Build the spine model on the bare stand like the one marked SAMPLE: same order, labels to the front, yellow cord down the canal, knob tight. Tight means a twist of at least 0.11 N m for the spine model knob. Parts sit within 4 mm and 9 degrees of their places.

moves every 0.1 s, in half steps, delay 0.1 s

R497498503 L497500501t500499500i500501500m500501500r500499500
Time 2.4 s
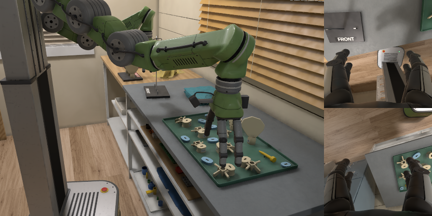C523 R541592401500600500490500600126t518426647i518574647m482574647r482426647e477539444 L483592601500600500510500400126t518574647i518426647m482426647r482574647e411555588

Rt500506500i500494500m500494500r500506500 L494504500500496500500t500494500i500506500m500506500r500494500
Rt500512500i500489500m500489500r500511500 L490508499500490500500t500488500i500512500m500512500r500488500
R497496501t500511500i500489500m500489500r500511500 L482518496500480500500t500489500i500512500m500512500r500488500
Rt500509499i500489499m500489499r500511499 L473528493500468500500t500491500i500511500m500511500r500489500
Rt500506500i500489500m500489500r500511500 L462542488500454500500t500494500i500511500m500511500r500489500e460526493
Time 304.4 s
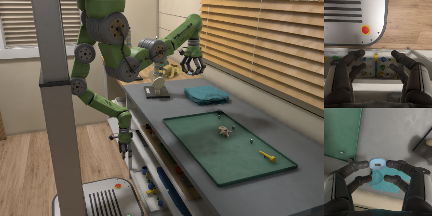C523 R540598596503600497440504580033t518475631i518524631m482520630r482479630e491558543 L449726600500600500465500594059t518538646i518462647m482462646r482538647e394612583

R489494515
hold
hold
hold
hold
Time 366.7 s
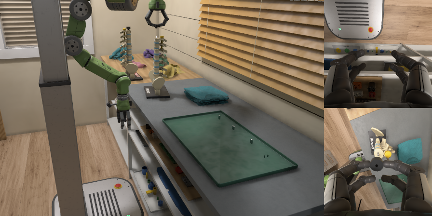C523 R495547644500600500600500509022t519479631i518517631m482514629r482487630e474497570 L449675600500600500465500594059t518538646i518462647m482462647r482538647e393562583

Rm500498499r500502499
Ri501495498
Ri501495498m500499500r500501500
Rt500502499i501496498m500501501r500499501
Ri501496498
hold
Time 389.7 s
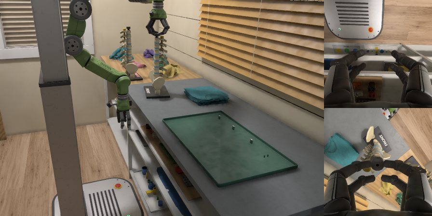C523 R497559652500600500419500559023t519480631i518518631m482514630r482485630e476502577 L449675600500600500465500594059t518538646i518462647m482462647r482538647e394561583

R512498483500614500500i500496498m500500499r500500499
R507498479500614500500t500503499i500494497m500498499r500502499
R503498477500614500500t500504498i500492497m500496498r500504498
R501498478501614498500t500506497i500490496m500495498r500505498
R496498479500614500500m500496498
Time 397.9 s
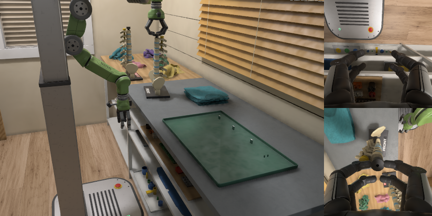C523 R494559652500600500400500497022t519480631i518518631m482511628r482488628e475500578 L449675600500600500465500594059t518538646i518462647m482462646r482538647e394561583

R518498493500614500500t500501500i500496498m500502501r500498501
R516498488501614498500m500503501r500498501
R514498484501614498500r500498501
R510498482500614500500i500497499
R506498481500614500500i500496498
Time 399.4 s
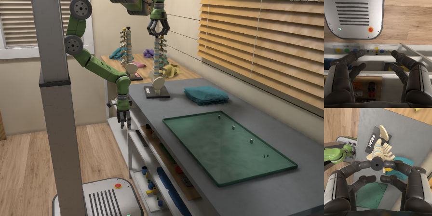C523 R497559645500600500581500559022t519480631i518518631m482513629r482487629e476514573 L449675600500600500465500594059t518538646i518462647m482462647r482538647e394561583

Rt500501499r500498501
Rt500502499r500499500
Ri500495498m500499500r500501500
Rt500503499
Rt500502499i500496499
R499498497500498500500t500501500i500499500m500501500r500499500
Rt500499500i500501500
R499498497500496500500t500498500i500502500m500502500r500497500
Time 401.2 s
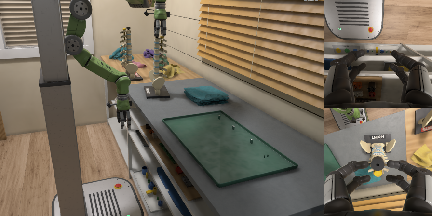C523 R499559650500600500468500595037t519474630i518526631m482525630r482475631e477505576 L449675600500600500465500594059t518538646i518462647m482462647r482538647e394561583

R490498509500400500500
R488496508502400501500
R487498505502402501500
R488498501500416500500e497494503
R489498500500434500500t500504500i500497499m500498500r500503500e495498502
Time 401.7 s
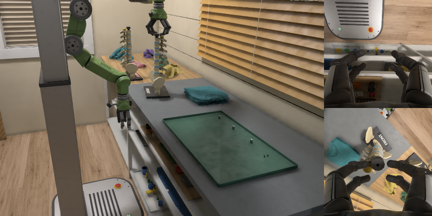C523 R496559652500600500407500536037t519474630i518526631m482526630r482474631e476500578 L449675600500600500465500594059t518538646i518462647m482462646r482538647e394562583

R492498499500462500500t500506500i500494499m500495500r500505500e497500501
Rr500505500e497500501 Le504498500
Ri500495500m500495500r500505500
Ri500495500m500495500r500505500
Rt500502500i500495500m500495500r500505500
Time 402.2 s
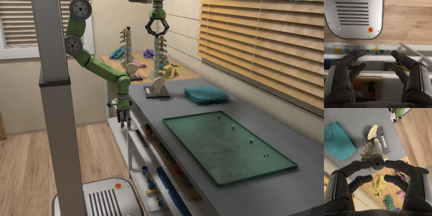C523 R495559653500600500402500519025t519480630i518520630m482520630r482481631e475501578 L449675600500600500465500594059t518538646i518462647m482462646r482538647e394562583

Rt500497500i500501500m500495500r500505500
Ri500501500m500495500r500505500
Rm500495500r500505500
Rm500495500r500505500
Rm500495500r500505500
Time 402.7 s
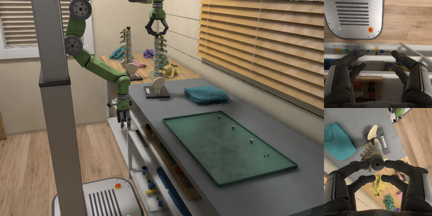C523 R495559653500600500402500520028t519477630i518521631m482512630r482488631e475501578 L449675600500600500465500594059t518538646i518462647m482462646r482538647e394562583

Rm500495500r500505500
Rm500495500r500505500
Rm500495500r500505500
Rt500507499i500495498m500496498r500504497
Rt500515495i500483492m500486491r500514490
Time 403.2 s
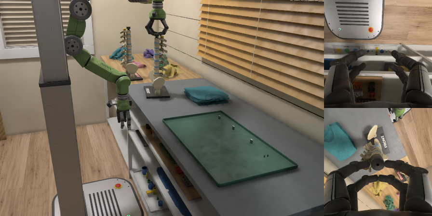C523 R495559653500600500402500520024t519480630i518519630m482507630r482494630e475501578 L449675600500600500465500594059t518538646i518462647m482462646r482538647e394562583

Rt500520490i500474484m500477482r500523481
Rt500519488i500472481m500476479r500525479
Rt500520488i500471481m500474479r500526479
Rm500475480r500525480
hold
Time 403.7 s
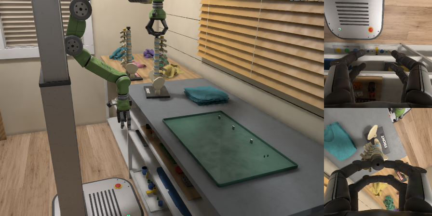C523 R496559653500600500402500520021t520482630i518519630m482505629r482495629e475501578 L449675600500600500465500594059t518538646i518462647m482462646r482538647e394562583

hold
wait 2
R498500495500502500500
R499500493500514500500
R501498494500526500500
R503500493500540500500
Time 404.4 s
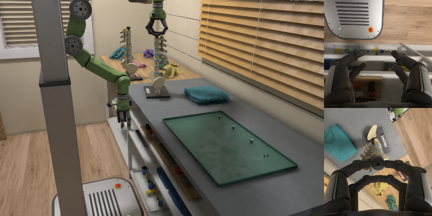C523 R496559653500600500404500529020t520482631i518519630m482505629r482495629e475501578 L449675600500600500465500594059t518538646i518462647m482462646r482538647e393562583

R504500491500550500500
R504498491500554500500
R504500491500554500500
R502500490500554500500
R502498490500554500500
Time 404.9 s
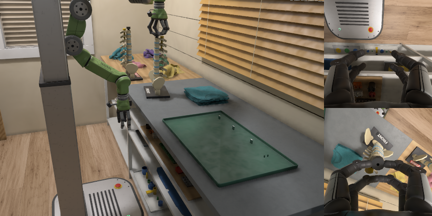C523 R498559651500600500428500569020t520482631i518519630m482505629r482495629e476502577 L449675600500600500465500594059t518538646i518462647m482462646r482538647e393562583

R500498489500554500500
R500498489500554500500
R501498487500554500500
R498498488500554500500
R498500488500554500500t498520487i501471481
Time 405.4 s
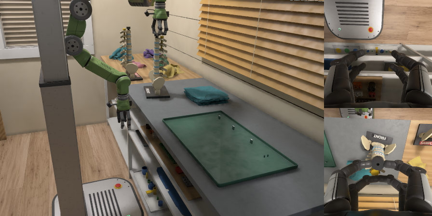C523 R499559649500600500474500597020t520482631i518518630m482505629r482495629e477506576 L449675600500600500465500594059t518538646i518462647m482462647r482538647e393562583

R497500488500554500500i501471481
R497500488501554498500i501471481
R498500488501552498500t501520487i501471480
R499500488500552500500i501471480
R499500488500554500500
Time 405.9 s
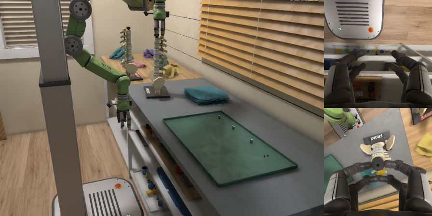C523 R499559647500600500517500598021t517482631i518519631m482505629r482495629e477510574 L449675600500600500465500594059t518538646i518462647m482462646r482538647e393562583

R496500489500554500500
R496500489500554500500
R494500489500554500500
R493500491499552497500
R495500491498544499500
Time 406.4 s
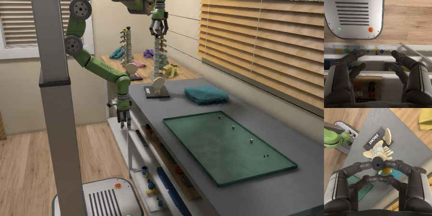C523 R498559645500600500562500578021t517482631i518519631m482505629r482495629e476514573 L449675600500600500465500594059t518538646i518462647m482462646r482538647e393562583

R494500493500534500500
R498500495500520500500
hold
hold
hold
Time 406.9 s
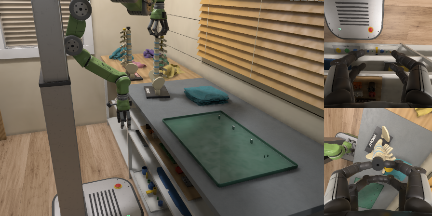C523 R497559645500600500574500567021t517482631i518519631m482505629r482495629e476514573 L449675600500600500465500594059t518538646i518462647m482462647r482538647e394562583

hold
R499500497500498500500t501511494i500483492m500486491r500514491
Rt500501500i500499500m500499500r500501500
R499500497500496500500t500499500i500501500m500501500r500499500
R499500497501492498500t500498500i500502500m500501500r500499500
R501500498501482498500t500497500i500502500m500501499r500499499
R502500501500470500500t500497501i500502500m500502499r500498499
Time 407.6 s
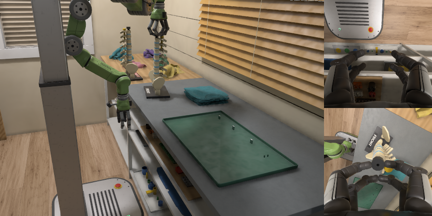C523 R498559645500600500571500570025t517480631i518521631m482507630r482493630e476515573 L449675600500600500465500594059t518538646i518462647m482462646r482538647e394562583

R504498502500454500500t500492500i500508500m500512500r500488500
R505496504500442500500t501492501m500518501r500482501
R505496504500444500500t501495500i500505499
R501498503500454500500t501497499i500495499m500496500r500504500
R500500500500474500500i500494499m500495500r500505500
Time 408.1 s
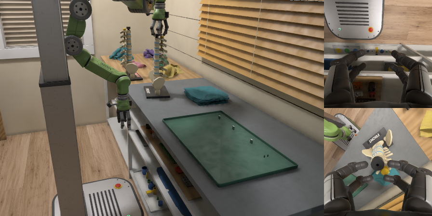C523 R499559646500600500534500594040t518472632i518528631m482523631r482477631e477511574 L449675600500600500465500594059t518538646i518462647m482462647r482538647e393562583

Ri500495500m500495500r500505500
Rt500501500i500495500m500495500r500505500
R498498495i500495500m500495500r500505500
Ri500495500m500495500
Rt500496501i500501500m500495500r500505500
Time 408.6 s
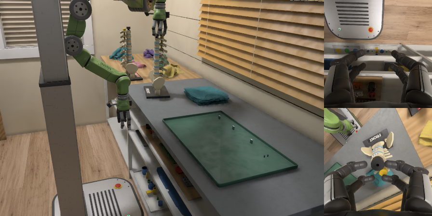C523 R499559647500600500527500596033t518472631i518521631m482514631r482487631e477511574 L449675600500600500465500594059t518538646i518462647m482462646r482538647e393562583

Rt500495502i500501500m500495500r500505500
Rm500495500r500505500
Rm500495500r500505500
Ri500498499m500499499r500501499
Rt500505499i500491496m500493496r500506496
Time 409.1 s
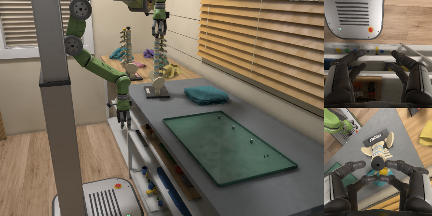C523 R499559647500600500528500596039t518467633i518522631m482507631r482493631e477511574 L449675600500600500465500594059t518538646i518462647m482462646r482538647e393562583

Rt500513496i500481490m500485489r500515489
Rt500520491i500473483m500477481r500523481
Rt500517492i500474482m500477480r500523480
Rt500516491i500469480m500470478r500530479
Rm500470479
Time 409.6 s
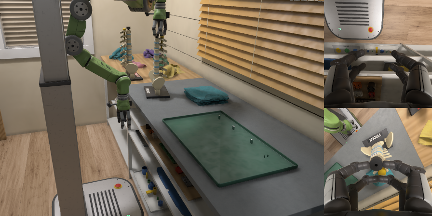C523 R499560647500600499528501596022t518478629i518517629m482505629r482495629e477511574 L449675600500600500465500594059t518538646i518462647m482462646r482538647e393562583

hold
Rm500470475r500530475
Ri500469479
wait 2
R495498491500500500500
R496498489500512500500
R495498487500524500500
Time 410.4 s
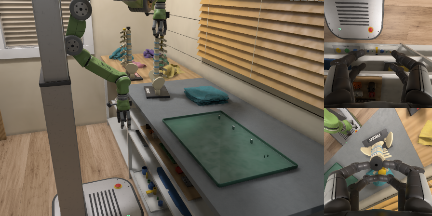C523 R499559647501600500529500596022t517478630i518516630m482505632r482496632e477511574 L449675600500600500465500594059t518538646i518462647m482462646r482538647e393562583

R495498487500528500500
R495498487500528500500
R494498489500518500500
hold
hold
